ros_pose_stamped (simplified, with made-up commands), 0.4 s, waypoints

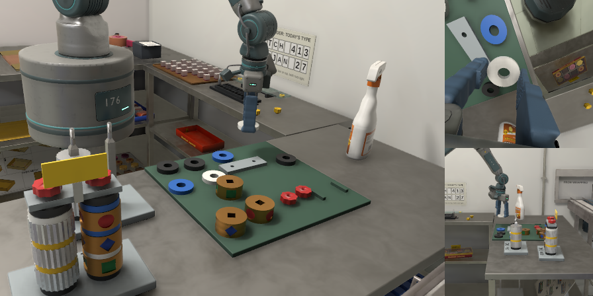R 588 84 102, -5 10 -99, -50 86 11, 56. Camera 1083 -844 477, -48 78 -41, 83 55 7
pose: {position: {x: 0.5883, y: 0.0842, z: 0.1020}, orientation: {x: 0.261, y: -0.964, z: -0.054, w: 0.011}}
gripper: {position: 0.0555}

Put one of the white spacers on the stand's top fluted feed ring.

pose: {position: {x: 0.5585, y: -0.0596, z: 0.1611}, orientation: {x: 0.261, y: -0.964, z: -0.051, w: 0.013}}
gripper: {position: 0.0412}
